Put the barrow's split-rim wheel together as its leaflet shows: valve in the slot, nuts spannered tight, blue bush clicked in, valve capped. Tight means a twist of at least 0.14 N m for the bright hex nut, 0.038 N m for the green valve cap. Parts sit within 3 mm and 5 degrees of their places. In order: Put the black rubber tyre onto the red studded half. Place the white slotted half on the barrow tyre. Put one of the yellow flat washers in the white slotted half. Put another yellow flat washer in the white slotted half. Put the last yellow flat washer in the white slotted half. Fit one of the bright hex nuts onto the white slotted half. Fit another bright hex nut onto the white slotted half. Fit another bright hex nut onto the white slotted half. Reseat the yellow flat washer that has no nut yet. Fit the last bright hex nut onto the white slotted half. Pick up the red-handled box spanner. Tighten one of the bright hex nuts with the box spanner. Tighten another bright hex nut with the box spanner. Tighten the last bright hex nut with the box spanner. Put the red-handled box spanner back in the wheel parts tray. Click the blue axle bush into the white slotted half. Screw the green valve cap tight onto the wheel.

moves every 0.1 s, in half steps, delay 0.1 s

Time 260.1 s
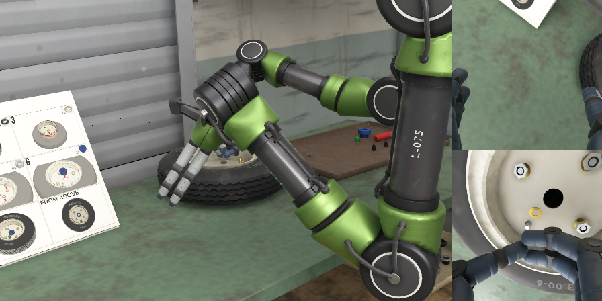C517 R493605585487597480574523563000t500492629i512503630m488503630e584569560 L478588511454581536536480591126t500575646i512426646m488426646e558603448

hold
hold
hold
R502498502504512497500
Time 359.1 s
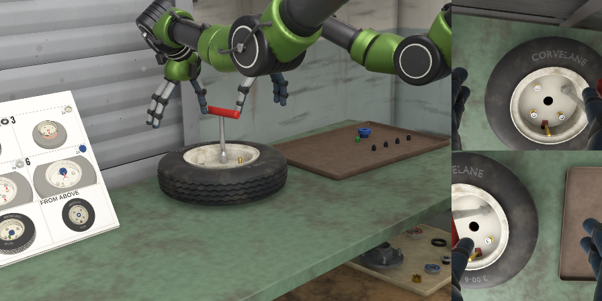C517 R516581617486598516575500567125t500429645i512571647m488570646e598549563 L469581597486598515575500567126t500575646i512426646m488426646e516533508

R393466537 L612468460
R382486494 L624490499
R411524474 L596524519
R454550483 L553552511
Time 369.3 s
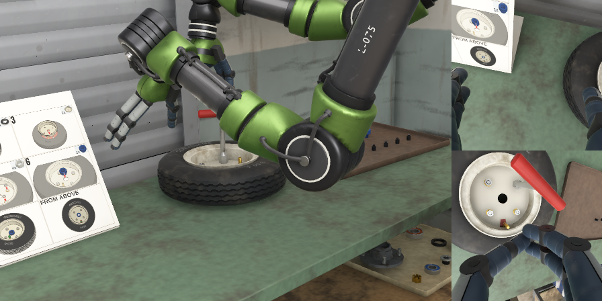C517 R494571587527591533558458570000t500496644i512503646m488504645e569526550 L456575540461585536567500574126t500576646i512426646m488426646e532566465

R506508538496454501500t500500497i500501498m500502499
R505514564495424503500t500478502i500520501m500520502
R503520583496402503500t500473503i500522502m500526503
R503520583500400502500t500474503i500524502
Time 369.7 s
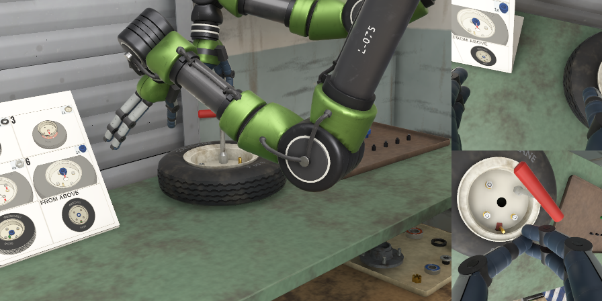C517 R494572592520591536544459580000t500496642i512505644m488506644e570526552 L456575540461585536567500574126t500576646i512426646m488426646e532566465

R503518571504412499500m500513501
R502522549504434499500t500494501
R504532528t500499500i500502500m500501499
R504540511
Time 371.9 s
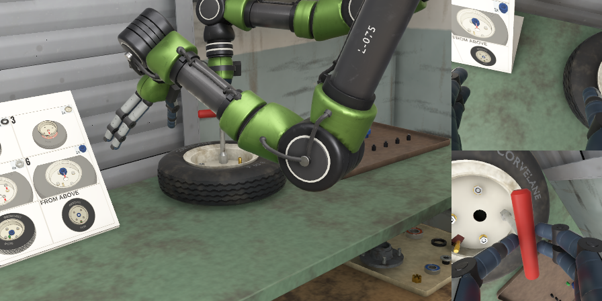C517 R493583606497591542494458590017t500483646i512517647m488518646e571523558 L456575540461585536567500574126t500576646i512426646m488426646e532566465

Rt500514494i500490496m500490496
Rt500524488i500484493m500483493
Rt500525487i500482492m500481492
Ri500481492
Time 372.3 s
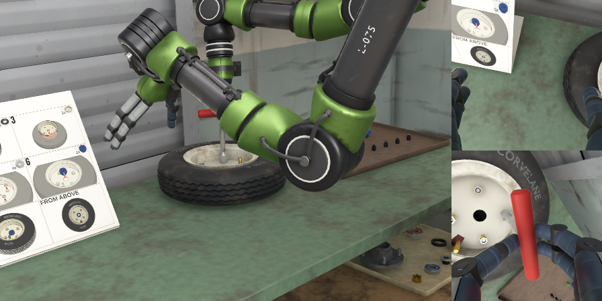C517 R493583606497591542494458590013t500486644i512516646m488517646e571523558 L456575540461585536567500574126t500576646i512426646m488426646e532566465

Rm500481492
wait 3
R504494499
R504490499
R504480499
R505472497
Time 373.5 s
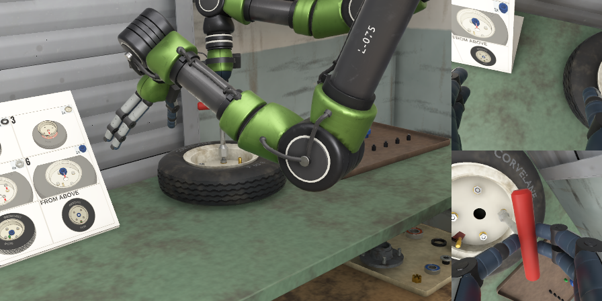C517 R493577606498591542495458591013t500486644i512516646m488516646e571523558 L456575540461585536567500574126t500576646i512426646m488426646e532566465

R504466423496590501500
R504480413500596498500t500522489i500480491
R504490420502586498500
R505494434504570497500
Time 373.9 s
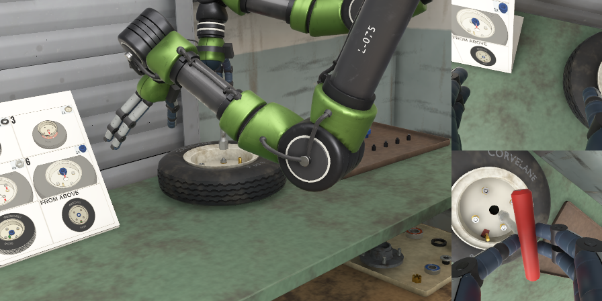C517 R493571596515591538533460585013t500486644i512515646m488516646e570524554 L456575540461585536567500574126t500576646i512426646m488426646e532566465

R506496460504544499500
R506496478
hold
R504498497
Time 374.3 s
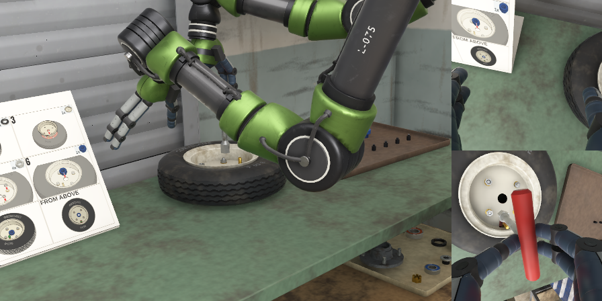C517 R494571588527591533557458571013t500486644i512515646m488516646e569526550 L456575540461585536567500574126t500576646i512426646m488426646e532566465

hold
hold
R496508491500502500500
R490518484500504500500
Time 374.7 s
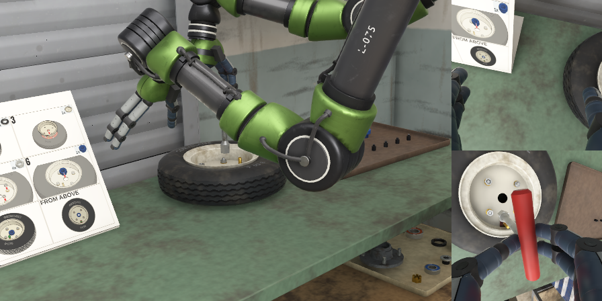C517 R494571587527591533557457570013t500486644i512515646m488516646e569526550 L456575540461585536567500574126t500576646i512426646m488426646e532566465

R485528477500506500500
R483530475502506500500
R488528482
R496526489
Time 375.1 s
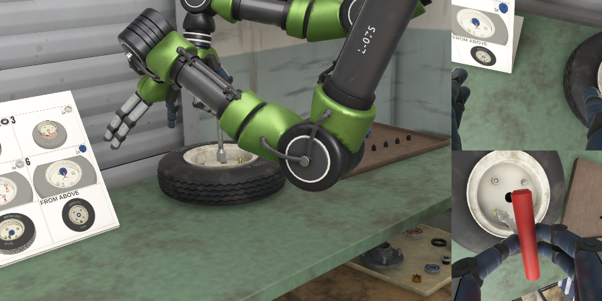C517 R491575584528590532559457568013t500486644i512515646m488516646e567525548 L456575540461585536567500574126t500576646i512426646m488426646e532566465

R501518496
hold
hold
hold
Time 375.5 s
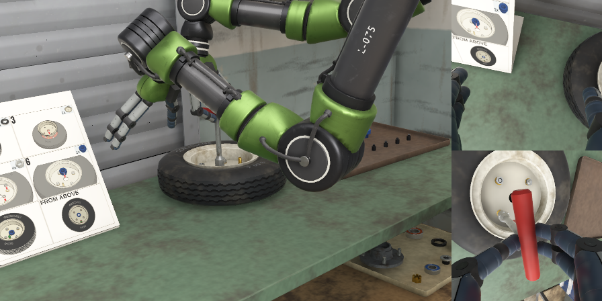C517 R490578583529590533559457568013t500486644i512515646m488516646e567524548 L456575540461585536567500574126t500576646i512426646m488426646e532566465

Rt500521490m500480492
hold
R504498499
R504500499
R504502499
R504506499
R504508499
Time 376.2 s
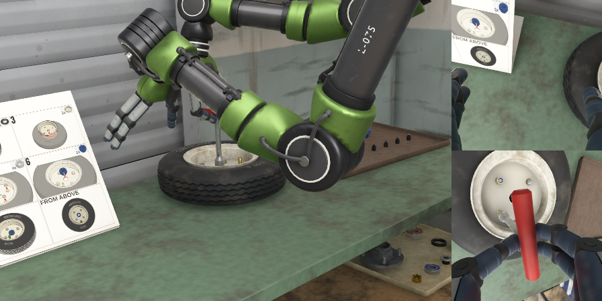C517 R490579583529590533559457568013t500486644i512515646m488516646e567524548 L456575540461585536567500574126t500576646i512426646m488426646e532566465

R504510499
hold
hold
hold
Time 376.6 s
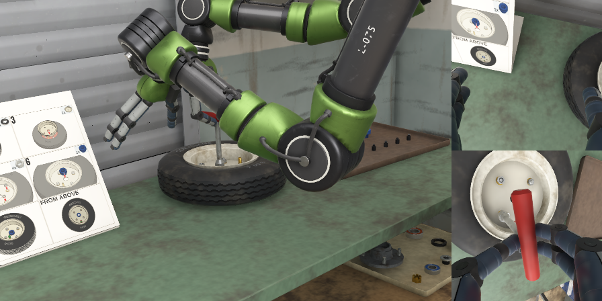C517 R490581583529590533559457568013t500486644i512515646m488516646e567524548 L456575540461585536567500574126t500576646i512426646m488426646e532566465

hold
R504506499t500511496i500489496m500490497
R504512499t500501500i500499500m500499500
Rt500499500i500501500m500501500
R506500501498500502500t500498500i500503500m500503500
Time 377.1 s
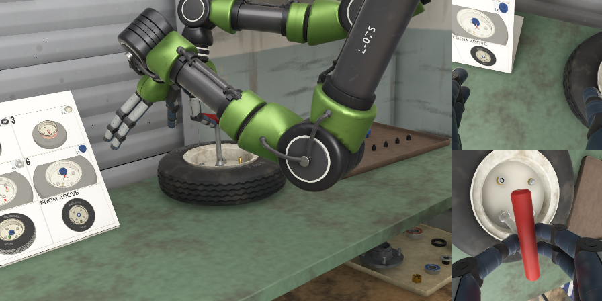C517 R490582583529590533559457568014t500485644i512516646m488517646e567524548 L456575540461585536567500574126t500576646i512426646m488426646e532566465

R511472502498500509500t500497499i500504499m500504499
R520448506493500516500t500491500i500509500m500508500 L503496504
R545444519489500527500t500482500i500516500m500516500 L505496523495500495500
R570454532483498538500t500475501i500523501m500523501 L505496546490500492500
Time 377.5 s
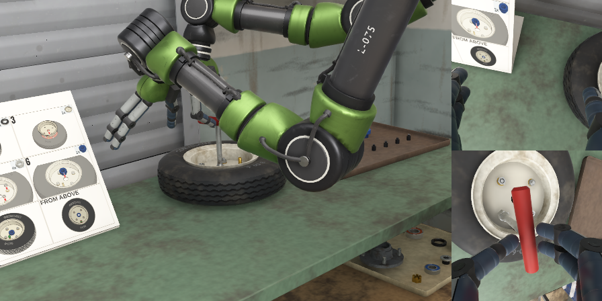C517 R491579583525591532561460568023t500481644i512520646m488521646e569527548 L456575540461585536567500574126t500576646i512426646m488426646e532566465

R591468542479498547500t500472501i500527500m500527501 L506498568487500486500
R606488549476498552500t500478501i500522500m500521500 L506498587485500485500
R611508550477498554500 L509498602481502479500
R587514537482498543500 L539496619474502473500
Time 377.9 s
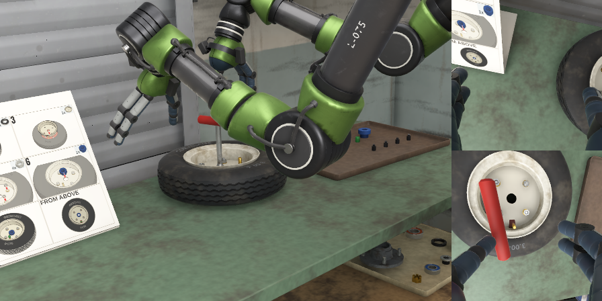C517 R501573589503597522567482572078t500452646i512547647m488547647e585544551 L457575549466589531567500574126t500576646i512426646m488426646e527562472

R553514520 L574498628468500466500
R522528508 L576520599473500471500
R508552498 L551548559
R500552482 L526550537
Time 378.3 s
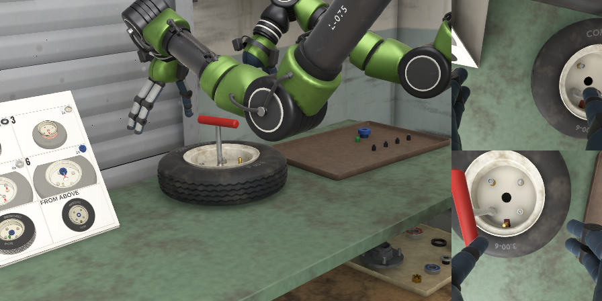C517 R512576594484598515568500573089t500446646i512553647m488552646e598554552 L465576567482597517568500574126t500576646i512426646m488426646e521552488

R495532466 L515530534
R493498485 L512496510
R488470523 L515472474
R460456555 L545456444
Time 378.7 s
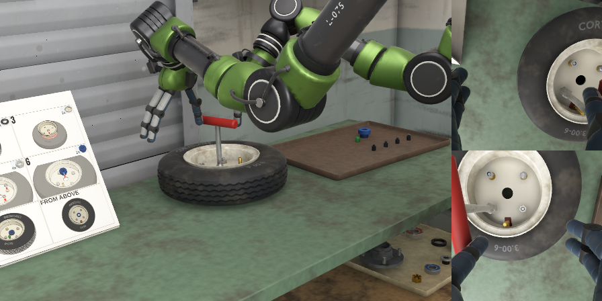C517 R511582591485598514568500573089t500446646i512553647m488552646e600556550 L468582573485598514568500574126t500576646i512426646m488426646e522551491

R424452567 L582454434
R392464531 L612466467
R383484488 L622486509
R409518466 L596520529
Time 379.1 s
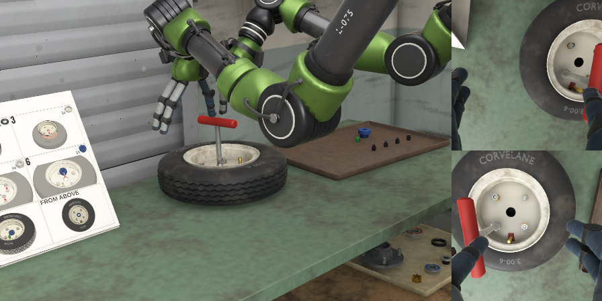C517 R501576599485598514568500573089t500446646i512553647m488553646e590546557 L478576565484598515568500574126t500575646i512426646m488426646e528557485

R450548476 L555550519
R501552516 L504552479
R540536555 L465534442
R574514560 L432512437
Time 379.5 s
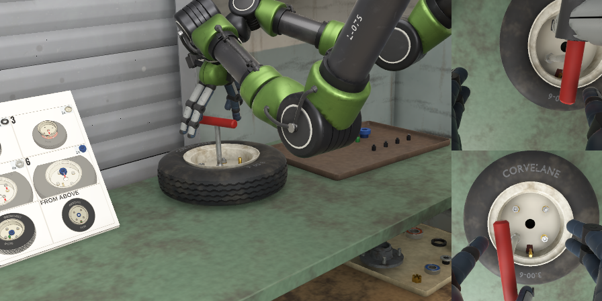C517 R490581596485598514568500573089t500446646i512553647m488553646e584541557 L489581568485598514568500574126t500576646i512426646m488426646e534561484

R596504539 L411502455
R602500497 L404500500
R594500460t500500499 L412498537
R566500425 L437496572
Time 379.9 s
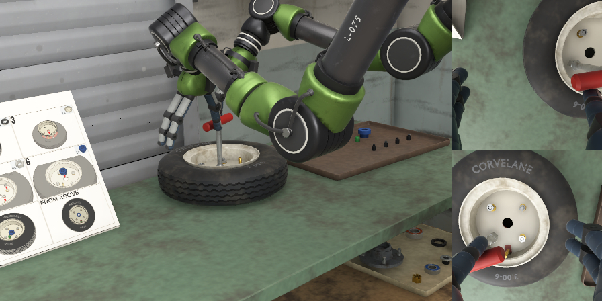C517 R503583603484598514568500573090t500446646i512553647m488553646e592547558 L477583560485598514568499573126t500576646i512426646m488426646e529560481

R536498409 L469496588
R513484444 L493482553
R497468496 L508466500
R462454545 L541454453
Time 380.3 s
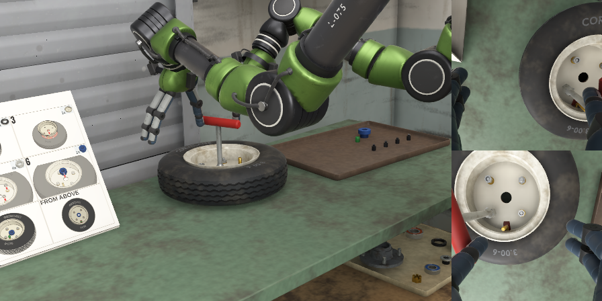C517 R511583592484598515568500573089t500446645i512553647m488553646e600556550 L469583572485598514568500573126t500575646i512426646m488426646e522552490

R423452561 L581454436
R392464531t500500501 L612466467
R383482488 L622486509
R410518468 L598520529
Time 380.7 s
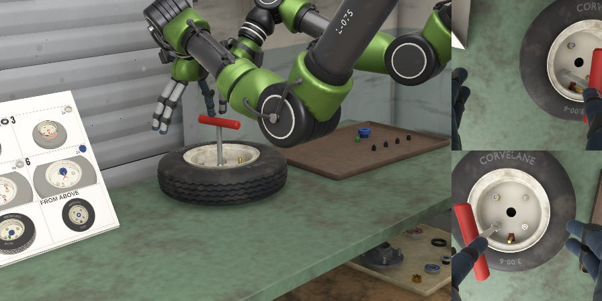C517 R501576599485598514568500573090t500446645i512553647m488553646e590546557 L478576565485598515568500574126t500575646i512426646m488426646e527557485

R450548476 L557550521
R501552516 L506552478
R542536555 L465534442
R574514560 L432512437
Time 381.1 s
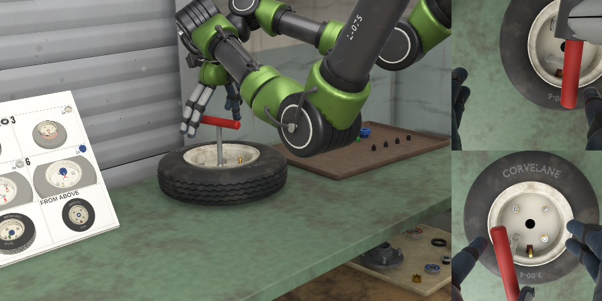C517 R490581596485598514568500573090t500446646i512553647m488553646e584541557 L489581568485598514568500574126t500575646i512426646m488426646e534561484

R596504539 L409502456
R602500497 L404500500t500499500
R594500460 L410498537
R566500425 L437498572
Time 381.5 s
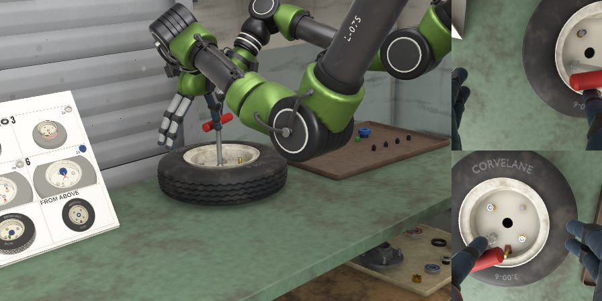C517 R503583603484598514568500573090t500446646i512553647m488553646e592547558 L477583560485598514568499573126t500575646i512426646m488426646e529560481

R537498411 L469496586
R513484444 L493482553
R497468496 L510466500t500501500
R462454545 L541454453
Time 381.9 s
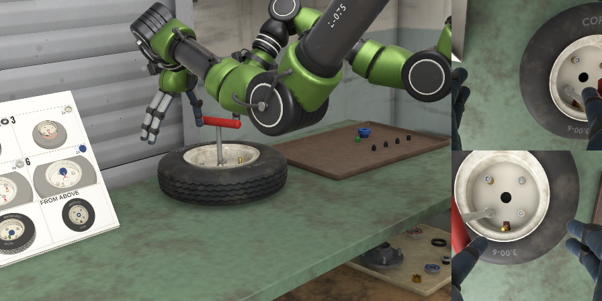C517 R511583592484598515568500573090t500446646i512553647m488553646e600556551 L469583572485598514568500573126t500574646i512426646m488426646e522552490

R423452561 L581454436
R392464531 L612466467
R383484488 L622486509
R409518466 L598520529
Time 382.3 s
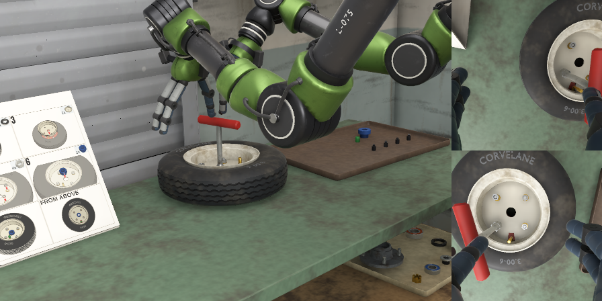C517 R501576599485598514568500573090t500446646i512553647m488553646e590546557 L478576565485598515568500574126t500575646i512426646m488426646e527557485

R448548474 L557550521
R491550508 L516552487
R521534541 L487534456
R542514555 L466512444
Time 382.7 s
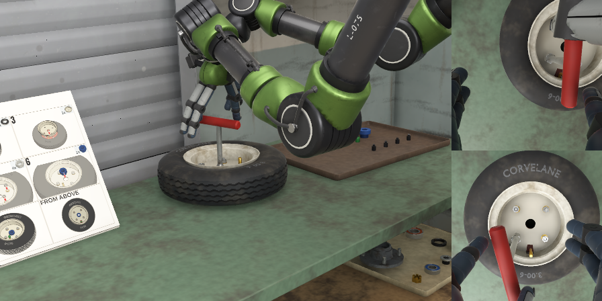C517 R490581596485598514568500573090t500446646i512553647m488553646e584541557 L489581568485598514568500574126t500575646i512426646m488426646e534561484

R553504550 L454502446
R543500532 L460500465
R528500517 L476498481
hold
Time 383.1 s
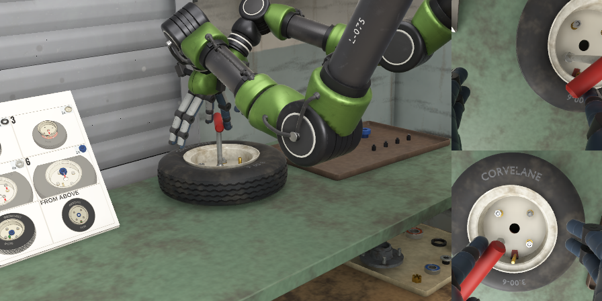C517 R496583604484598514568500573090t500446646i512553647m488553646e588542560 L483583560485598514568500574126t500576646i512426646m488426646e533562480

hold
hold
hold
hold
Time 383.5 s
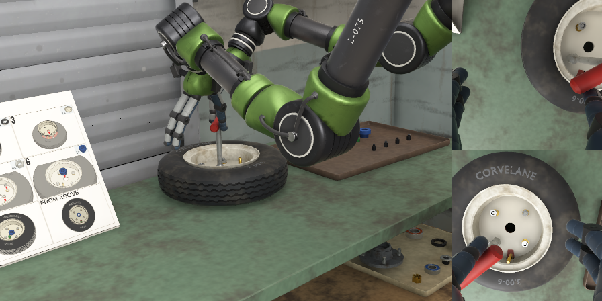C517 R498583605484598514568500573090t500446646i512553647m488553646e588543560 L482583559485598514568500573126t500576646i512426646m488426646e532562479

hold
R500498498
hold
hold
hold
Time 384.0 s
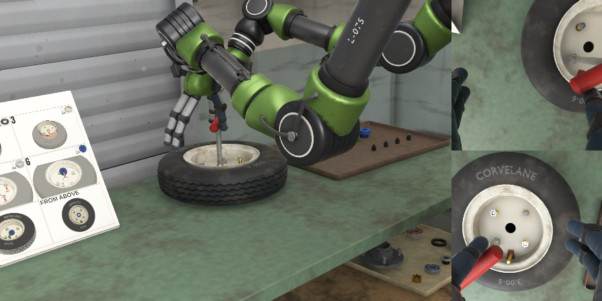C517 R497583605485598514568500573090t500446646i512553647m488553646e588543560 L482583559485598514568500573126t500576646i512426646m488426646e532562479

hold
R536498495 L470498502
R565498488 L439498511
R583500466 L421498531
R576498443 L427498554
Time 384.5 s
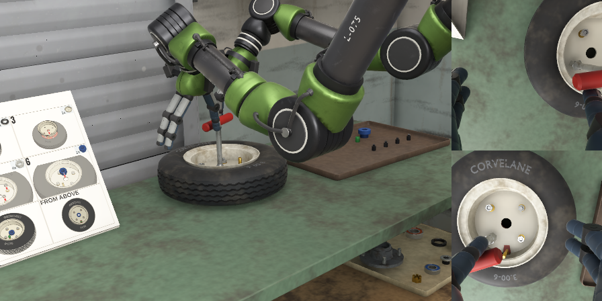C517 R503583604484598514568500573090t500446646i512553647m488553646e591546559 L476583560485598514568500573126t500576646i512426646m488426646e530561481

R553500420 L454498575
R527496415 L480494582
R507482454 L498482541
R493466508 L512466491
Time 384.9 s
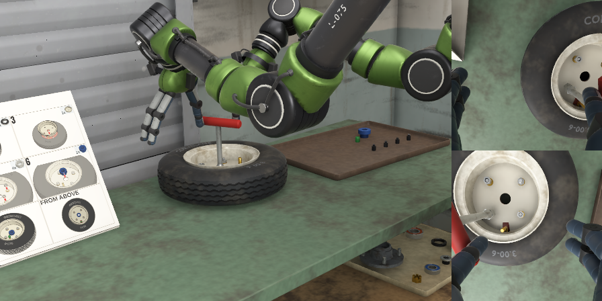C517 R510583592484598515568500573090t500446646i512553647m488553646e599555551 L469583571485598514568500573126t500575646i512426646m488426646e522553489

R457454550 L546454447
R421454561 L585454435
R391466527 L614468470
R384486483 L621490512
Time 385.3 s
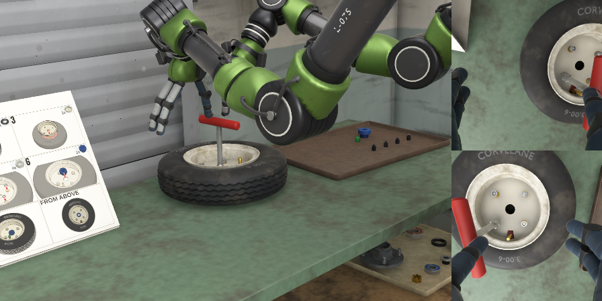C517 R503577598485598514568500573090t500446646i512553647m488553646e594550555 L476576565485598515568500574126t500575646i512426646m488426646e525555487

R413522465 L594524529
R455550479 L551552518
R506550521 L501550475
R544532556 L461532441
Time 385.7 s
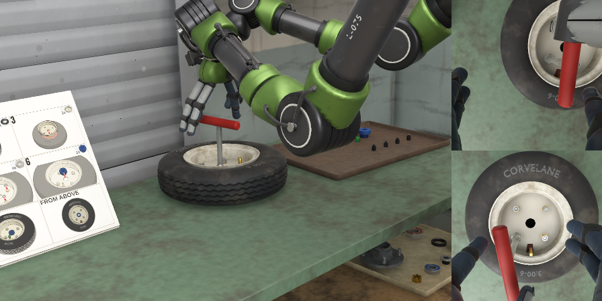C517 R490580595485598514568500573090t500446646i512553647m488553646e584541557 L489580568485598514568500574126t500575646i512426646m488426646e534560485

R576512560 L428510437
R598504537 L410502460
R601500493 L405500504
R593500456 L412498541
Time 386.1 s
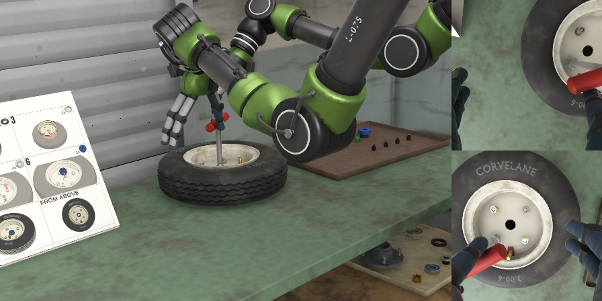C517 R501583603484598514568500573090t500446646i512553647m488553646e589545559 L478583560485598514568500573126t500576646i512426646m488426646e531561480

R563500421 L440498576
R533496411 L471494586
R510482449 L496480548
R495466503 L511464494
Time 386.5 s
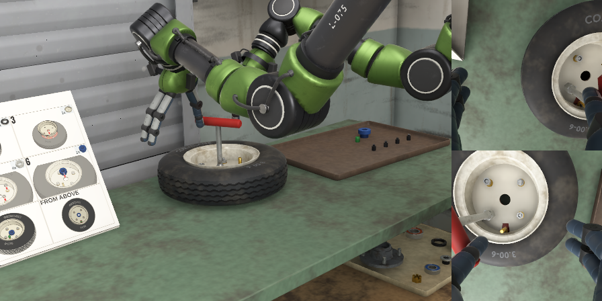C517 R510583593484598515568500573090t500446646i512553647m488553646e599555552 L469583571485598514568500573126t500575646i512426646m488426646e522553488

R459454547 L547454449
R420454559 L585454437
R389466527 L615468472
R385486485 L621490512
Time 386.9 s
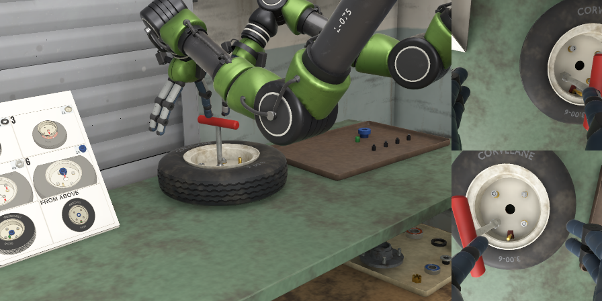C517 R503577598485598514568500573090t500446646i512553647m488553646e594550555 L476576565485598515568500574126t500575646i512426646m488426646e525555487

R413522467 L594524529
R455550479 L550552516
R506550519 L501550475
R544532556 L461532441
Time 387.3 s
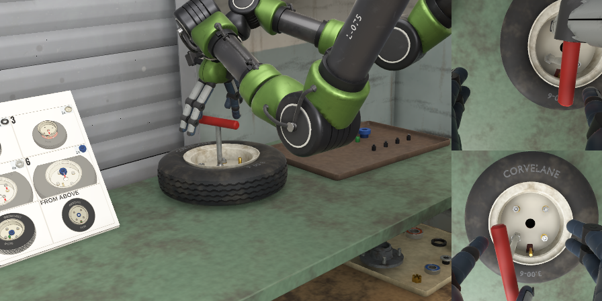C517 R490580596485598514568500573090t500446646i512553647m488553646e584540557 L489580568485598514568500574126t500575646i512426646m488426646e534560485

R578512559 L428510437
R598504537 L410502460
R601500493 L404500502
R591500456 L414498540
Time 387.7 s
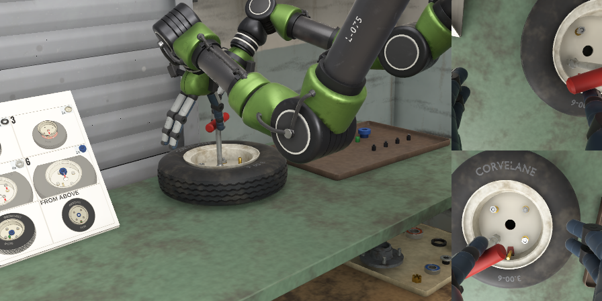C517 R501583603484598514568500573090t500446646i512553647m488553646e590545559 L478583560485598514568500573126t500575646i512426646m488426646e531561480

R561500422 L440498576
R535496411t500500499 L471494586
R512482449 L494480548
R495466503 L511464496
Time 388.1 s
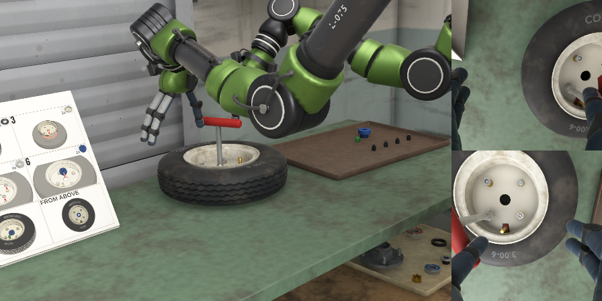C517 R510583593484598515568500573089t500446646i512553647m488553646e599555552 L469583571485598514568500573126t500575646i512426646m488426646e522553488

R459454547 L547454449
R420454559 L585454437
R391466525 L614468470
R384486483 L621488512
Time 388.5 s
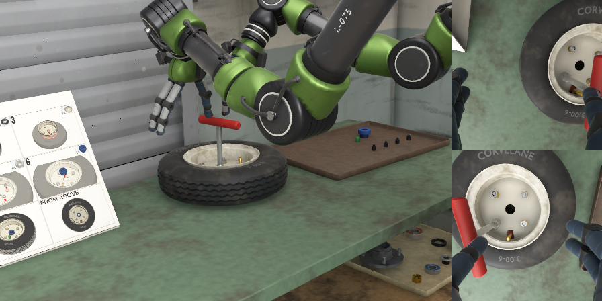C517 R503577598485598514568500573090t500446645i512553647m488553646e594550555 L476576565485598515568500574126t500575646i512426646m488426646e525555487

R411522467 L594524529
R455550479 L551552518
R504550522 L501550475
R544532556 L461532441
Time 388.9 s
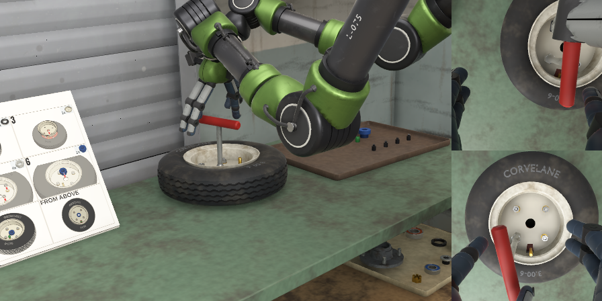C517 R490580595485598514568500573090t500446645i512553647m488553646e584540557 L489580568485598514568500574126t500575646i512426646m488426646e533560485

R578512559 L428510437
R598504537t500500501 L410502460
R601500493 L404500502
R591500456 L414498540
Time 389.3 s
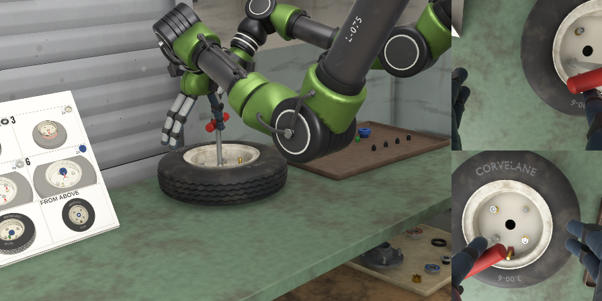C517 R501583603484598514568500573090t500445645i512553647m488553646e589545559 L478583560485598514568500573126t500576646i512426646m488426646e531561481

R563500421 L440498576
R535498411 L471494586
R512482449 L494480548
R495466503 L511464494
